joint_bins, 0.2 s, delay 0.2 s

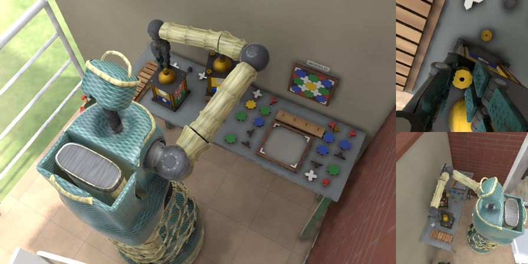R joints 110 15 82 111 -73 -81 -94, 558 156 182, 0 0 -100, 14 -99 0, 21. Torso joints 617. Base. Camera -401 -694 1678, 40 29 -87, 49 -87 -6

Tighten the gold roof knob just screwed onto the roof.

136 127 120 128 134 136 204 37 127 128 128 128
